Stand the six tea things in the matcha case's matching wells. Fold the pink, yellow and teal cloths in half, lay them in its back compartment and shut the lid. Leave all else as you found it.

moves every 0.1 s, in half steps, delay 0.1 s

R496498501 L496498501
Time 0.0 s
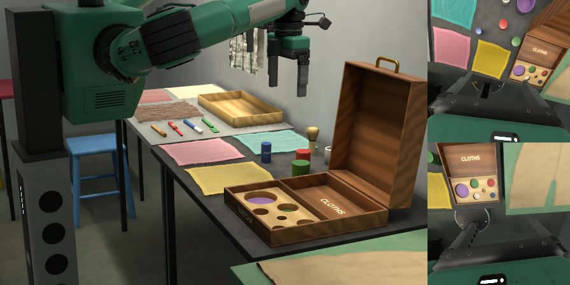C517 R543579609500600499544500410110e479537543 L537577726500600501544501410110e471514791

L496498503
L495498505 B500500499
L493498509500498500500 B500499497
L492498512 B500499495
L492498514500498500500 B500499494
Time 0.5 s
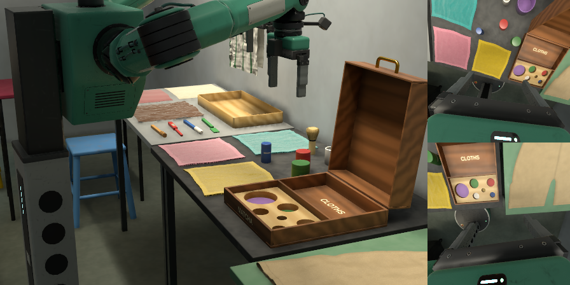C517 R543579608500600499544500410110e478537542 L537577727500600501544501410110e471514792

L491498518500496500500 B500498492
L488498522 B501498491
L488498522500496500500 B501498490
L489498528500494498500 B500498488
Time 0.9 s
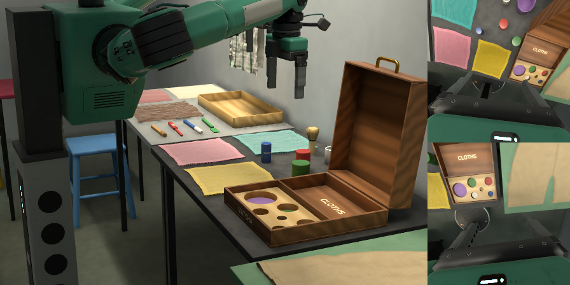C517 R541579603500600499541500409110e475537540 L537577727500600501544501410110e472514793

L485498531500494498500 B500497487
L481498532500496500500 B500497486
L484498535500494500500 B501496485
L484500537500492500500 B501496483
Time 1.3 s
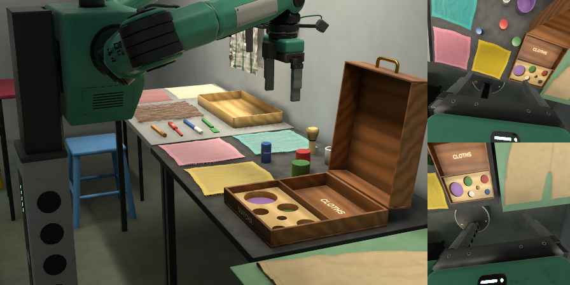C517 R539579597500600499538500407110e470537536 L537577727500600500544500410110e474514795

L482498540500492500500e478494526 B501496482
L481498542500494500500 B500496481
L478496546500492500500 B500496480
L476498547500492500500 B500496479
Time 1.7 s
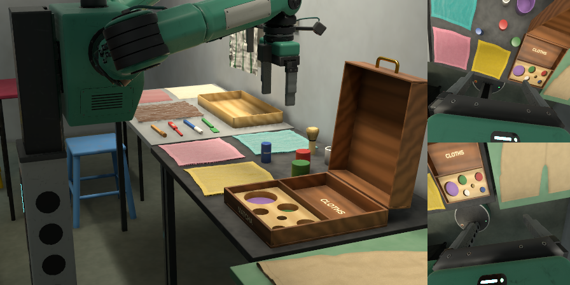C517 R535579588499600499532500405110e462537531 L537577727500600500544500410110e476513797

L478498548500492500500 B501495479
L478498550500490500500 B501495478
L478498550500490500500e471498533 B501495477
L477498553500490500500e470498536 B501495476
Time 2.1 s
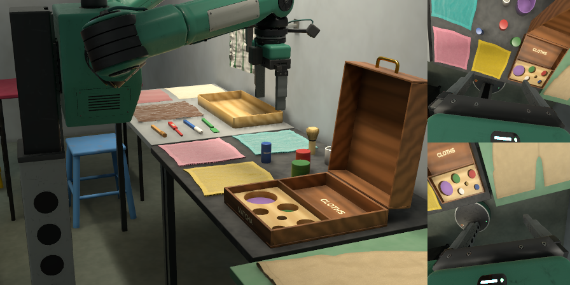C517 R529579578499600500526500403110e453537526 L537577727500600500545500410110e478513799

L475498555500490500500e470500536 B501494476
L475500555500490500500 B500495476
L475498555500490500500 B500495475
L473498557500490502500 B501495475
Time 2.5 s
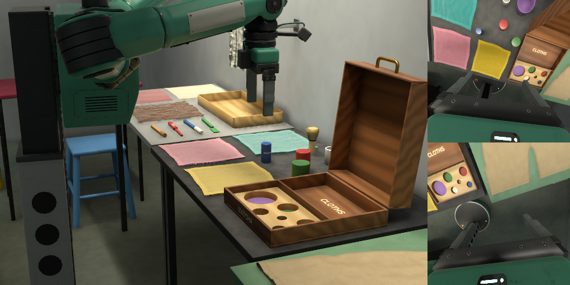C517 R522579567499600500519500402110e443537521 L537577727500600500545500411110e480514801

L474498559500490502500 B501494475
L475500557500490500500 B501494475
L475500557502490500500e462502539 B501494474
L475498555502490500500e462502537 B501495475
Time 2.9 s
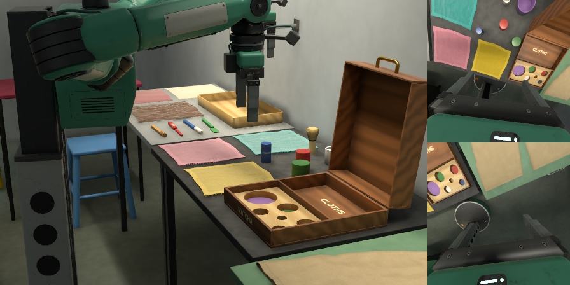C517 R515579557499600500512500401110e432537516 L537577727500600501545501411110e483515802

L475496555500490500500e462506539 B500495475
L475498557500490500500e462512541 B500495476
L475498555500492500500e464512539 B501494476
L477500553500492500500e466514536 B501495476
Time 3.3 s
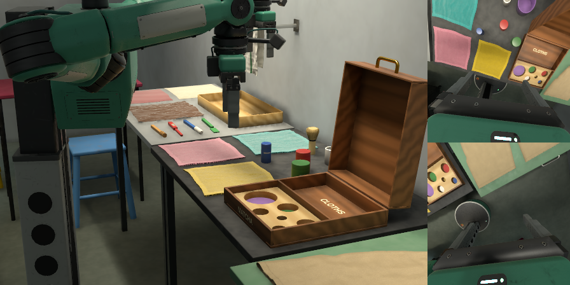C517 R506579547499600500504500400110e421537513 L537577727500600501544500410110e484517804

L480500550500490500500e465512534 B501495477
L478500550500490500500e465512534 B501495478
L476498551500492500500 B501495479
L480498548500492500500 B500496479
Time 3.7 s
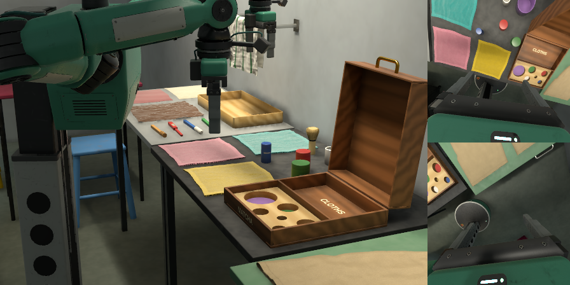C517 R498579539499600500498500400110e411537511 L537577727500600500544500410110e486520805

L479498546500492500500 B500496480
L481498542500492500500 B501496481
L482500540500494500500 B501496482
L484500539500494502500 B500496483
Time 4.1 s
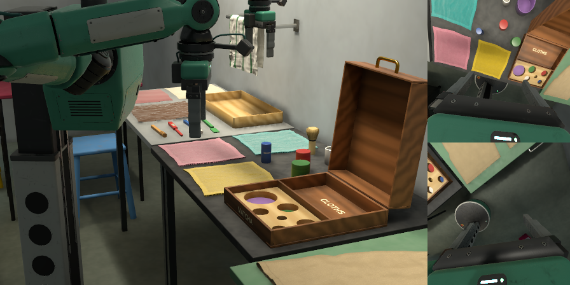C517 R490579532499600500492500400110e402537509 L537577727500600500544500410110e487524805

L486498535500494502500 B500496485
L483498533500494500500e475506519 B501497486
L485500531500494500500 B501497486
L489500528500494500500 B500497488
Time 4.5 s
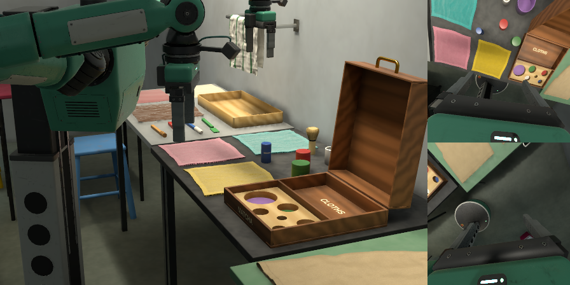C517 R485579528499600500488500401110e395537508 L537577727500600500544500410110e488526805

L490500524 B500498489
L489498520502496500500 B500498491
L491498520 B500498492
L493498515500498500500 B500499494
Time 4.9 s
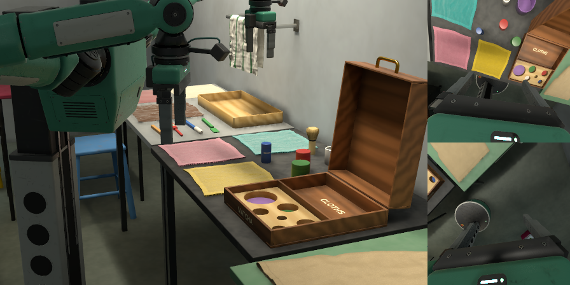C517 R480579524499600500484500401110e390537508 L537577727500600501544501410110e488529805

L494498511 B501499495
L495500509
L497500507500498500500 B500500498
hold
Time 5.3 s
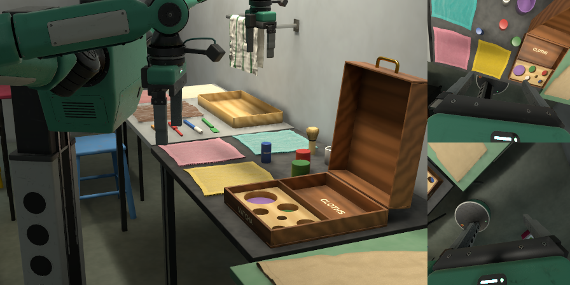C517 R479579524499600500484500401110e389537508 L537577726500600501544501410110e489530805

hold
hold
hold
hold
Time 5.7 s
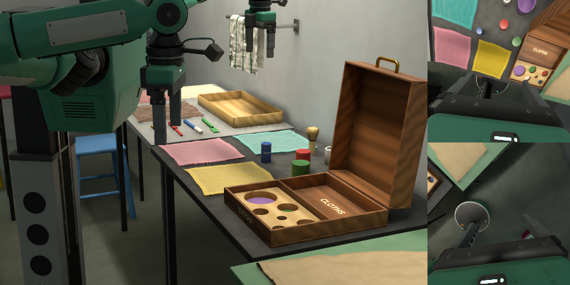C517 R479579524499600500484500401110e389537508 L537577727500600501544501410110e489530805

R498502500 L498502500
R496514503e504518499 L496514503e502514500
R496528503e504534499 L496530503e502532500
R498542500e502544500 L498544502e502542500
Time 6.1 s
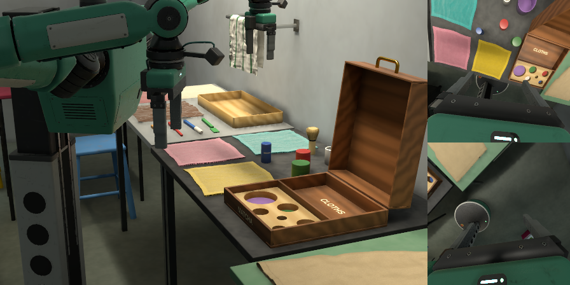C517 R479584524499600500484500401110e388540508 L537582727500600501544501410110e489533805

R498550500e502544500 L500548500e502544500
R498548500e502544500 L498546500e502544500
R496542501e502544500 L496544501e502544500
R496542503e504546497 L496544503e502544500
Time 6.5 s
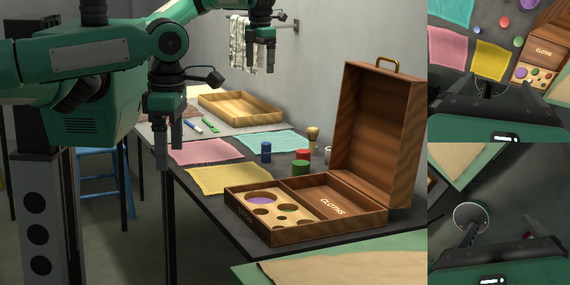C517 R479593524499600500484500401110e388549508 L537591727500600501544501410110e489543806

R498538502e504544497 L498538502e502540500
R498534500e504540499 L498534502e502536498
R498536500e504542499 L498536500e502538498
R498532502e506546497 L498532500e502538498
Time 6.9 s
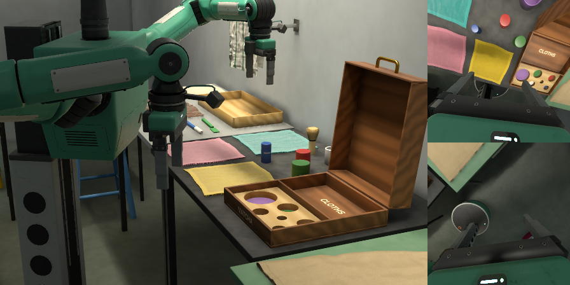C517 R479602524499600500484500401110e388557508 L537600727500600501544501410110e489551805

R498518502e506538497 L498518502e502528498
hold
hold
hold
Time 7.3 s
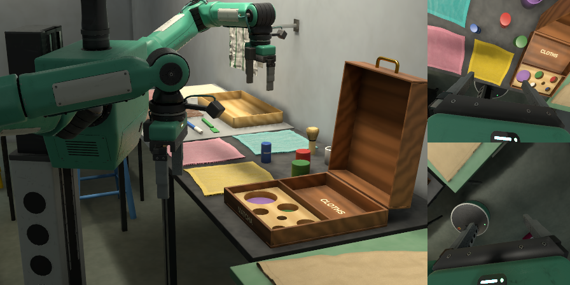C517 R479604524499600500484500401110e389562508 L537602727500600501544501410110e489555805

hold
R498500500
L509506503
L524516508
L545530513
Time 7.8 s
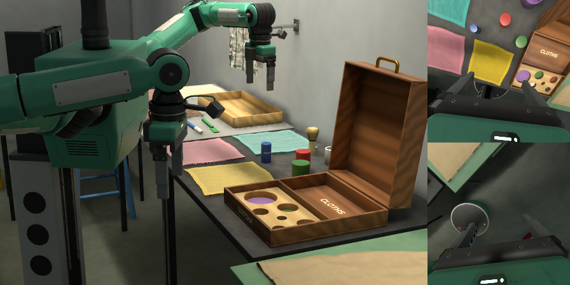C517 R479604524499600500484500401110e389562508 L539603727500600501544501410110e489555805

L564542517
L572548520
L577550521e528506483
L577548521e529504481
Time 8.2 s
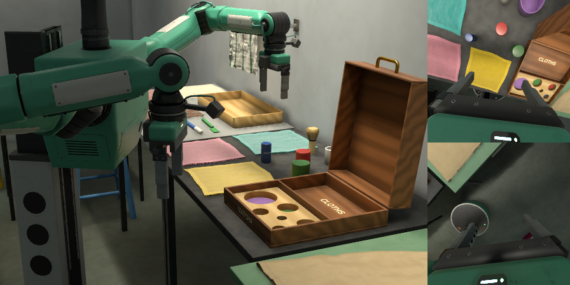C517 R479604524499600500484500401110e389562508 L552612731499600501544501410110e495557802

L575548522e533508478
L575548522500502498500e534510476
L577548521
L576548519
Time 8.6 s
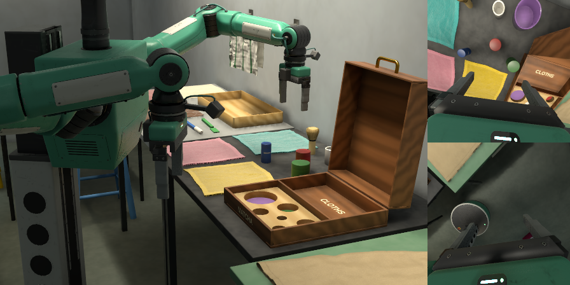C517 R479604524499600500484500401110e388562508 L569623735499600501544501410110e502559797

L576548519
L576548517500498498500
L576550515
L575552513500498498500e545522456
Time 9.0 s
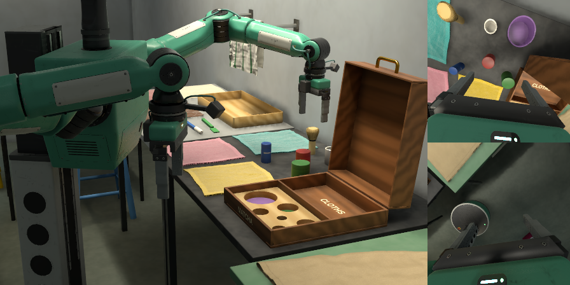C517 R479604524499600500484500401110e388562508 L585634739499600500544501410110e511564790

L575554510e548524449
L574556504500498498500e549526443
L573558498
L566556495500496498500
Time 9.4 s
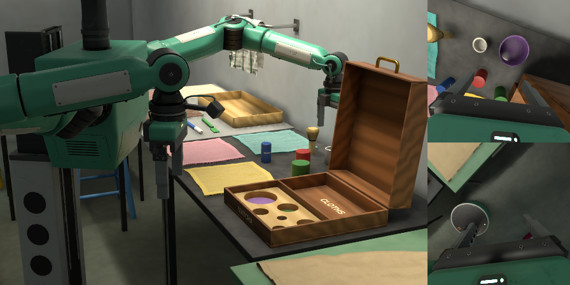C517 R479604524499600500484500401110e388562508 L602646741499600500545501411110e521570778

L562552493
L550542494500496498500
L535530494
L520516497
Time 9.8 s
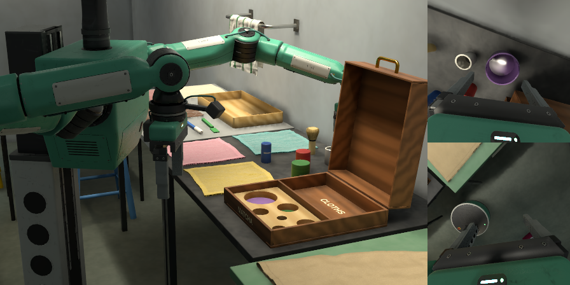C517 R479604524499600500484500401110e388562508 L614657739499600500548501412110e529578767

hold
hold
hold
hold
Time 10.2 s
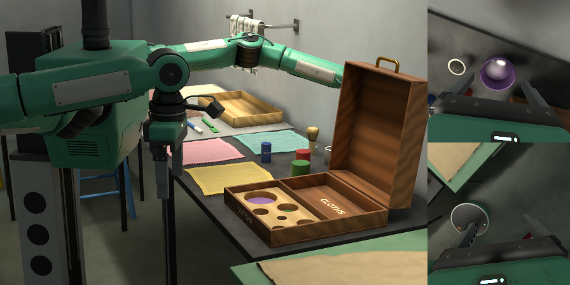C517 R479604524499600500484500401110e388562508 L616658739500600500548500412110e529579766

hold
hold
L496498503
hold
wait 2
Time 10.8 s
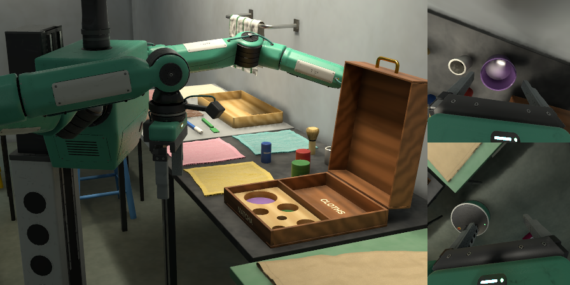C517 R479604524499600500484500401110e388562508 L615658739500600500548500412110e529579766

L498508500
L496520501
L496536501
L496542501
L498542498
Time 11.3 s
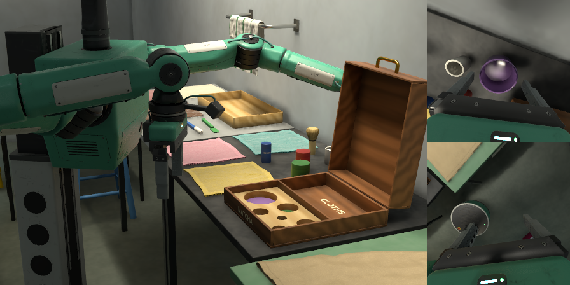C517 R479604524499600500484500401110e388562508 L615664739500600500548500412110e530582766

L496538499
L496528499
L496518501
hold
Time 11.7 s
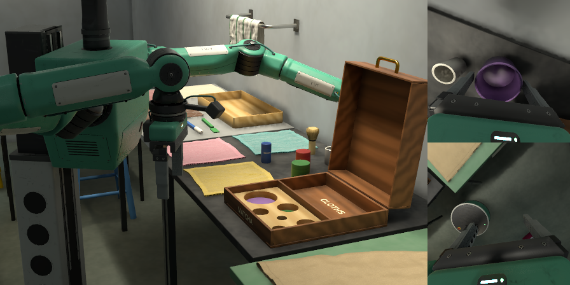C517 R479604524499600500484500401110e388562508 L615672739500600500548500412110e530586765

L498500502
L498498500498500500496
hold
L498498502500498500496
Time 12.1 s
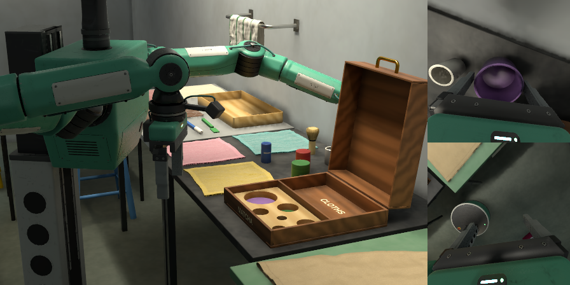C517 R479604524499600500484500401110e388562508 L615672738500600499548500412106e530586765

hold
L498498500500500500496
hold
L498500500500500500496
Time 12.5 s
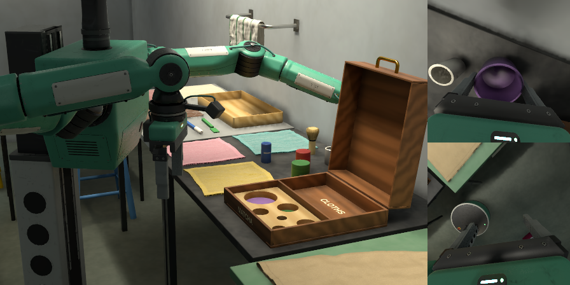C517 R479604524499600500484500401110e388562508 L615672739500600500548500412098e530586764

hold
L498500502500500500496
hold
L498498502500500500496
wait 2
L496476503
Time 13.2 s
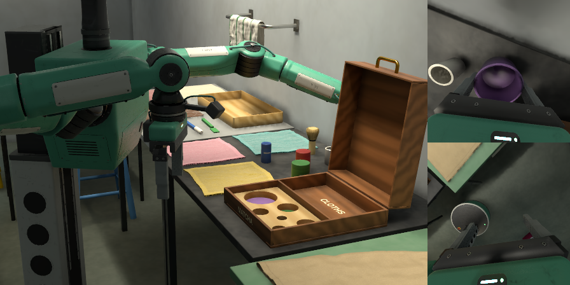C517 R479604524499600500484500401110e388562508 L615672739500600500548500412094e530586764

L496452503
L494422503500500498500
L486406502e487448520
L467406499500496500500e481440530
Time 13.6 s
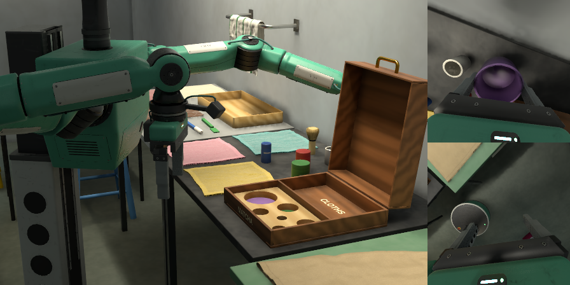C517 R479604524499600500484500401110e388562508 L614658739500600500548500412094e528578769

L444422493500494500500
L423450489500492500500
L408472485498492500500
L404488484498492502500
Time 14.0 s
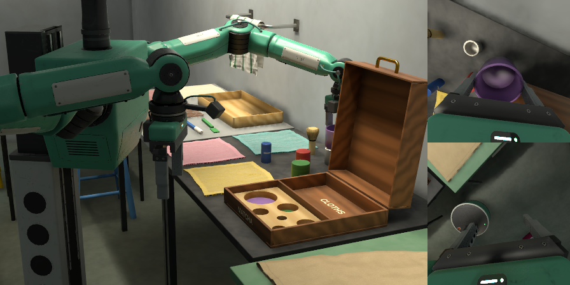C517 R479604524499600500484500401110e388562508 L599647737501600500553500415094e519568781

L401492480500490502500
L402496474500486502500e464484539
L407498465498482500500e471486529
L413498452498482500500e482486515
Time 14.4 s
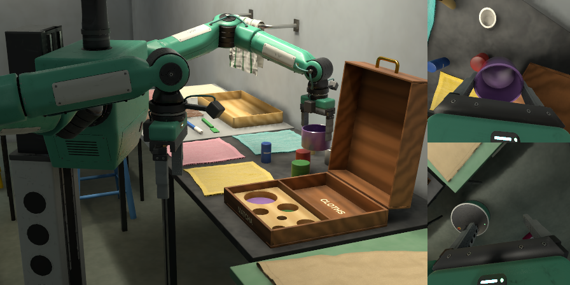C517 R479604524499600500484500401110e388562508 L577646730501600500562499422094e511565790

L421500441500482502500
L431500429500480502500
L440502423500480500500
L443502418500480500500
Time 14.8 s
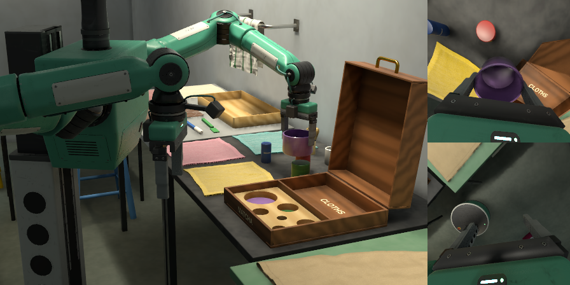C517 R479604524499600500484500401110e388562508 L563646714501600501573500432094e512563788

L443502418498478500500
L443502416498476500500e532484452
L445502418498478500500e533482446
L445500418500478500500e535484441
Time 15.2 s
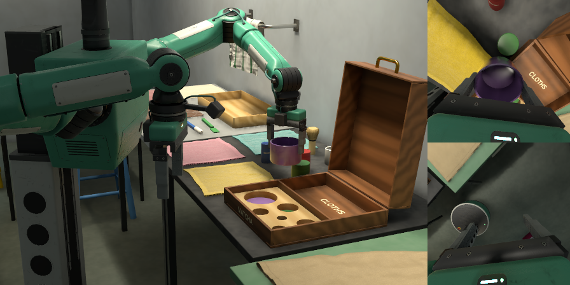C517 R479604524499600500484500401110e388562508 L553647699501600500582500443094e518559779

L445502418500480500500e534490439
L446508420498482502500e535492433
L446516424498482502500
L451526437500482500500
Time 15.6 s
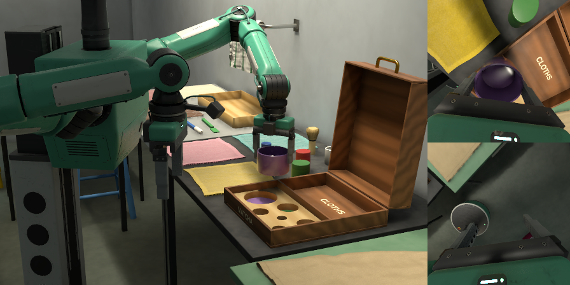C517 R479604524499600500484500401110e388562508 L542649681500600500590500456094e526557765

L457536453500484500500
L468536469498490500500
L481528481
L491514493500498500500
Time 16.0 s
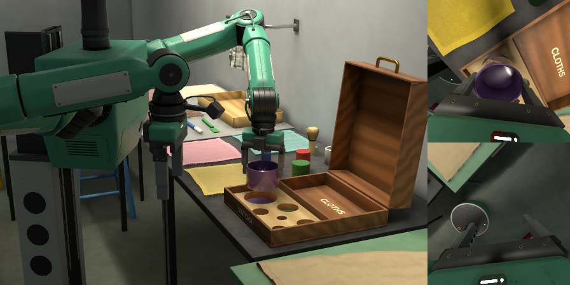C517 R479604523499600500484500401110e388562508 L535657673500600500593500463094e530560756

L496502499
hold
hold
hold
L499502504
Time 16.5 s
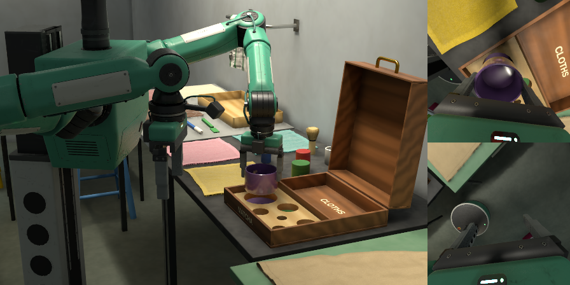C517 R479604524499600500484500401110e388562508 L535658673500600500593500463094e531561756

L499506506498500498500
L499508506
L497508507
L497508505
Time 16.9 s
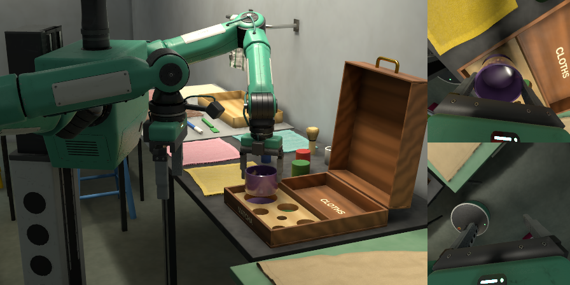C517 R479604524499600500484500401110e388562508 L535660673501600500593499464094e531562756

L498510502
L498510502
L498508502
L498508502
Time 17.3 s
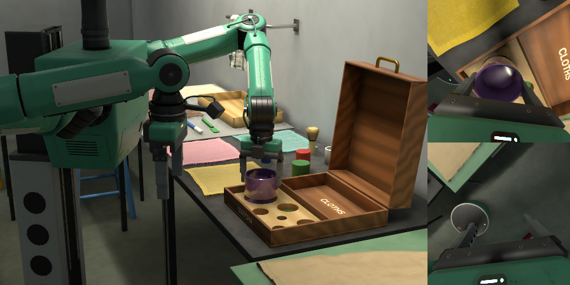C517 R479604524499600500484500401110e388562508 L535662674500600500593499463094e531564756

L498510502e503502493
L498510502
L498508502
L498508502
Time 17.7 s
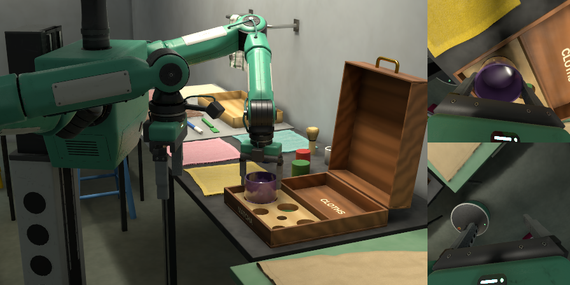C517 R479604524499600500484500401110e388562508 L535665674501600500593499463094e532564755

L498508502
L498508502
L498510502
L498510502
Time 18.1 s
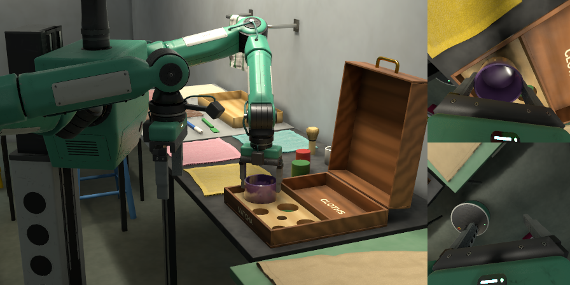C517 R479604524499600500484500401110e388562508 L535668674500600500593499463094e532566755

L498508502
L498508502
L498508502
L498508502
